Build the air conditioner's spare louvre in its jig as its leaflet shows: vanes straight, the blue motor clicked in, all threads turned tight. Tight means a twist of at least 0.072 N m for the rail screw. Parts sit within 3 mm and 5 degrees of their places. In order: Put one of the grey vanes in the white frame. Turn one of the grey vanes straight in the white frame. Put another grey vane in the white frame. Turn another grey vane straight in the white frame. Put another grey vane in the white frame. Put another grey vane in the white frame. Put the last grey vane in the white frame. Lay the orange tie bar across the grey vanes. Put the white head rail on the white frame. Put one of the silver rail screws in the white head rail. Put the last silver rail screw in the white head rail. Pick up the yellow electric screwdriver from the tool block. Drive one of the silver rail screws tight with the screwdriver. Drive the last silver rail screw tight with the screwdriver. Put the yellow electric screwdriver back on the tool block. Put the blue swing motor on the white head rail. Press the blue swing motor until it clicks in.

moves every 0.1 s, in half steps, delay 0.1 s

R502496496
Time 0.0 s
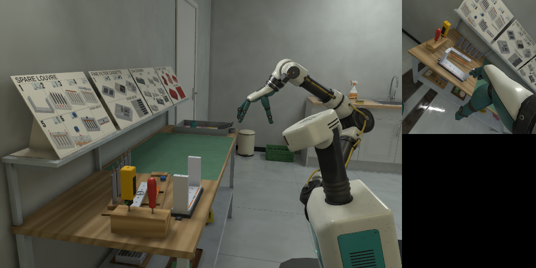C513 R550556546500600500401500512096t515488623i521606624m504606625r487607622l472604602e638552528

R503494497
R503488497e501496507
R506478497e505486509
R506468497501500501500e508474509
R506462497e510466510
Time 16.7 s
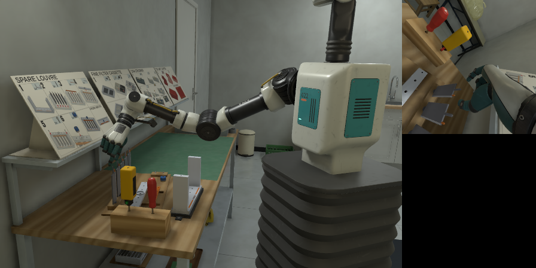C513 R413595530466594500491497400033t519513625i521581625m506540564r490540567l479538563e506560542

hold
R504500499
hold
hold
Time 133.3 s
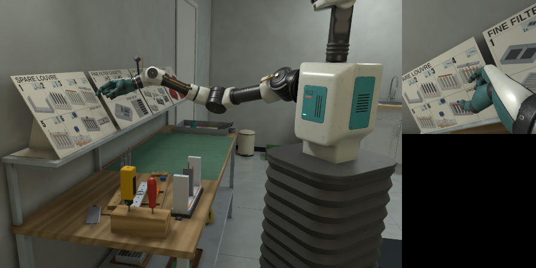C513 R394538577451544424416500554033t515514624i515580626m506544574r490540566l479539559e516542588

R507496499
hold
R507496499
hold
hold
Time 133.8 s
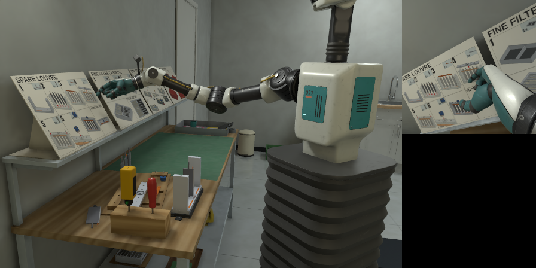C513 R394538577451544424416500554033t515514624i515580626m506544574r490540566l479539559e517541589

hold
B501500505
B502500518
B504500535
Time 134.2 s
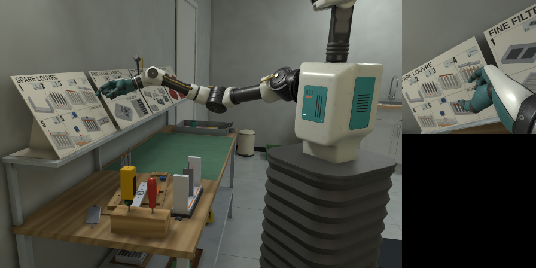C513 R394538575452543424415499553033t515514624i515580626m506544574r490540566l479539559e516541588

B507501551
B509501562
B509501567
B508501567
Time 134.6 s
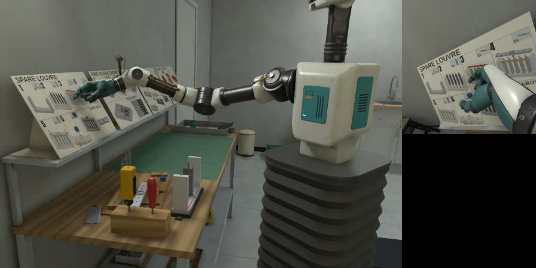C513 R381538541464543417408500539033t515514624i515580626m506544574r490540566l479539559e503541575

B508502561
B507501550
B504500534
B502500516
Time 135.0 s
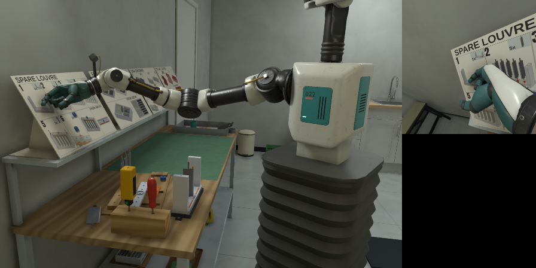C513 R374538500479544413403500523033t515514624i515580626m506544574r490540566l479539559e486541552

hold
hold
hold
hold
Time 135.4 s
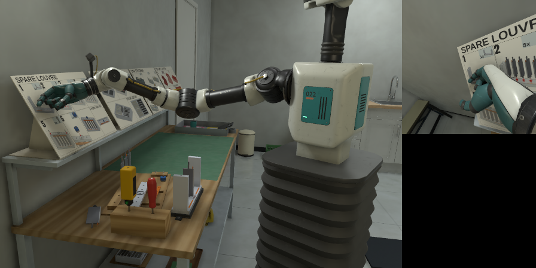C513 R374538500480544412403499522033t515514624i515580626m506544574r490540566l479539559e486541551

hold
R518526478513494499500
R535556458527486496500
R549576450534482495500
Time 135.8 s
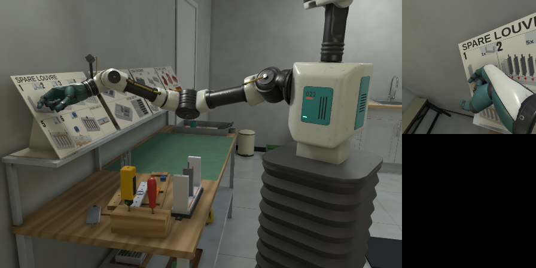C513 R376542497482548414402499520033t515514624i515580626m506544574r490540566l479539559e486542551

R555574456534482495500
R560578462533482497500
R563576468533482497500
R569580473533484497500
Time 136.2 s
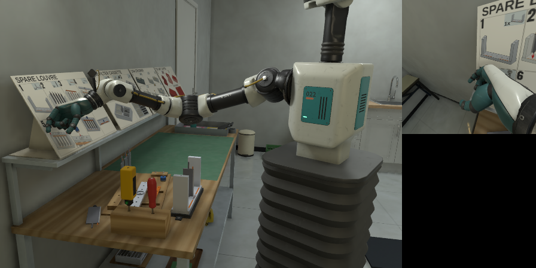C513 R387559489494567426400499507033t515514624i515580626m506544574r490540566l479539559e488547552

R568580479531484498500
R567584486530484499500
R561586494527484499500
R551590504524486499500
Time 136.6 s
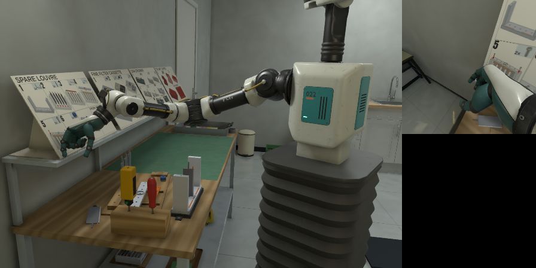C513 R401579486503583444400500495033t515514624i515580626m506544574r490540566l479539559e493552558

R542594512524488499500
R532598522523488501500
R522598529521488502500
R503596538520488503500
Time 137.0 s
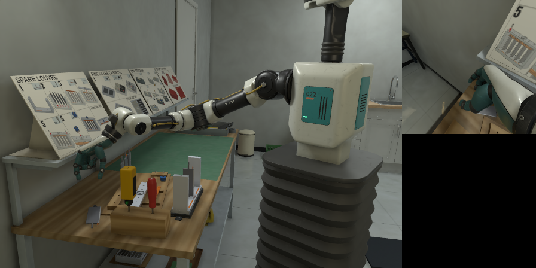C513 R408599490507591459401501487033t515514624i515580626m506544574r490540566l479539559e497558559

R489592544520490503500
R480586546517490503500
R478580546517492503500
R479568542515492505500
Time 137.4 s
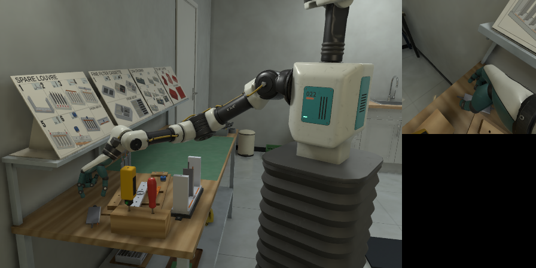C513 R404618500508595470402501480033t515514624i515580626m506544574r490540566l479539559e499566552

R484558535513492505500
R489548529511494506500
R494536522510496504500
R497522514
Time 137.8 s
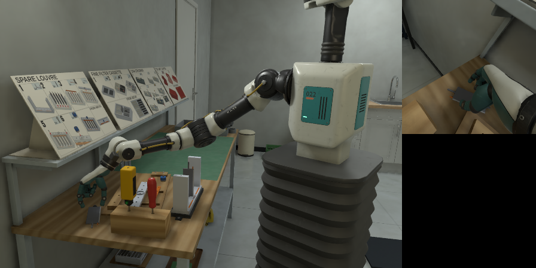C513 R401629507506597478403500475033t515514624i515580626m506544574r490540566l479539559e499570546

R500512508503498503500
R501504504
R501500501501500501500
hold
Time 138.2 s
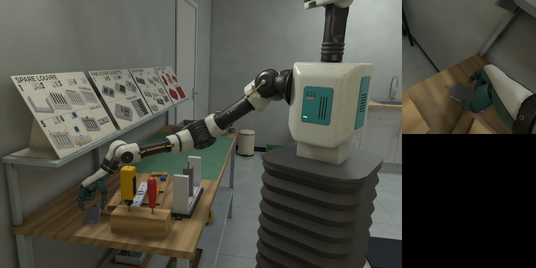C513 R401632508505598480403500474033t515514624i515580626m506544574r490540566l479539559e499571545

hold
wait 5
R503494500
hold
hold
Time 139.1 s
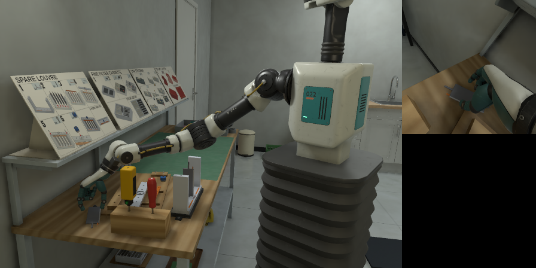C513 R400631508505598480403500474033t515514624i515580626m506544574r490540566l479539559e499571545

hold
R502516496500502500500
R503536494
R504542493
R503530497
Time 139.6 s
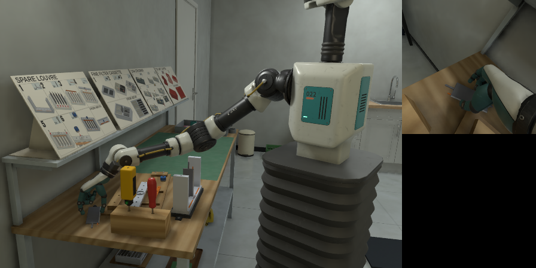C513 R400637508505598480403500475033t515514624i515580626m506544574r490540566l479539559e499573540

R503520497
R504512499
R504504499
hold
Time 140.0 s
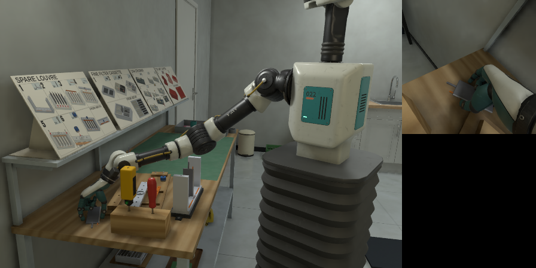C513 R400641507505598480403500475033t515513624i515580626m506544574r490540566l479539559e499573538

hold
Rt500506500i500495500
hold
Ri500495500
Rt500505500i500494500
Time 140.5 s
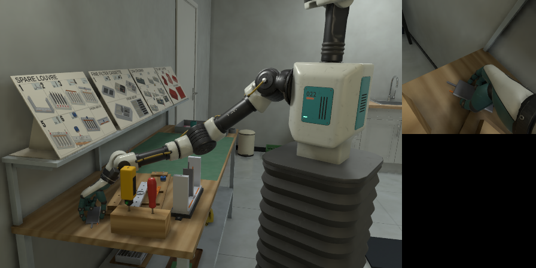C513 R400641507505598480403500475027t515517624i515575626m506544574r490540566l479539559e499573537

Rt500501500i500498500
Rt500505499i501494499m500500498r500500499l500500499
Rm500500497r500500497l501500497
Rt500507499i501493499m500500497
Ri500494499m500500497r500500497
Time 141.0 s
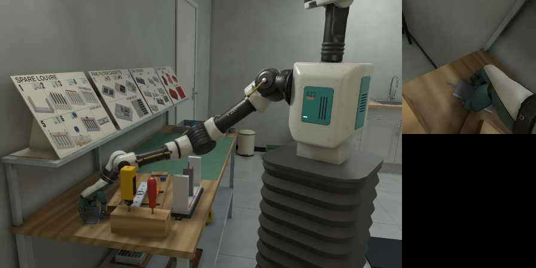C513 R400641507505598480403500475026t515517624i515574625m506544572r490540563l479539557e499573537

Rm500500497r500500497l500500498
Rm500500497
Rm500500497r500501498l500501498
R497496503
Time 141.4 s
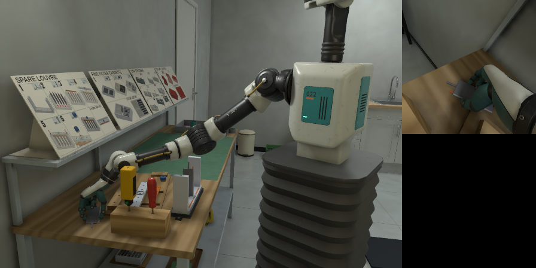C513 R400641507505598480403500475026t515518624i515574625m506544568r490540561l479539555e499573537

R488496508
R478496512m500500499r500501499l500501499
R477496514
R483496514503500500500
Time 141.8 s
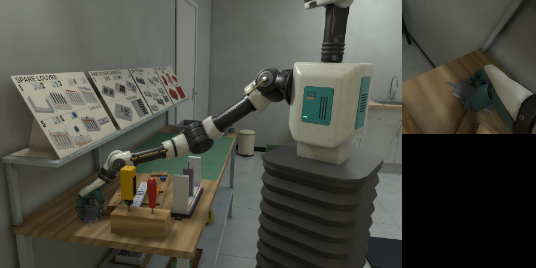C513 R397641509505598480403500475026t515518624i515573625m506544567r490541560l478541554e496571534

R491496520507500502500
R497496525511500503500
R499496531513500505500
R501496530513500505500
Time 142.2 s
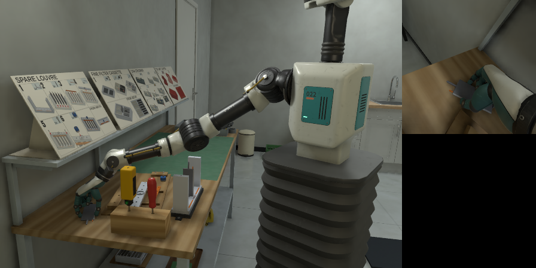C513 R394641514504599485403500475026t516518624i515573625m506544567r490541559l478541554e492567529

R502496528513500505500
R502496523511500503500
R502496517
R504496507504500502500
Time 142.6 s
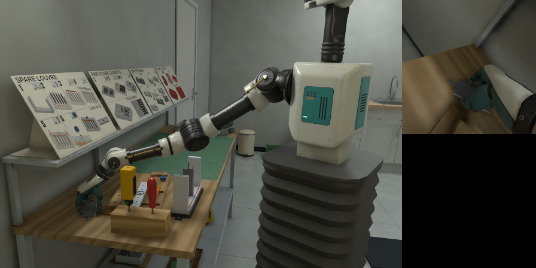C513 R393641520502600492403500475026t516518624i515573625m506544567r490541559l478541554e492567530

R506496503
hold
hold
Rt499503500i500497500
Rt500499500i500499500
